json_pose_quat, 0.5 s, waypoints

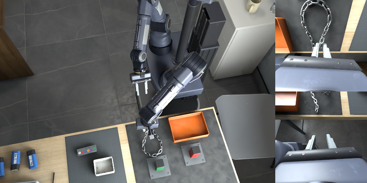R 268 234 864, 3 62 -79, 99 6 8, 38. L 288 453 857, 1 0 -100, 100 -8 1, 14. Camera 426 912 2319, -8 -43 -90, -98 19 0
{"right": {"position": [0.268, 0.234, 0.864], "rotation": [0.208, -0.640, -0.696, -0.251], "gripper": 0.038}, "left": {"position": [0.288, 0.453, 0.857], "rotation": [0.003, 0.735, 0.678, 0.004], "gripper": 0.014}}

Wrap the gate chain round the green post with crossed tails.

{"right": {"position": [0.250, 0.353, 0.844], "rotation": [0.226, -0.704, -0.613, -0.279]}, "left": {"position": [0.273, 0.543, 0.945], "rotation": [0.000, 0.789, 0.614, 0.003], "gripper": 0.000}}
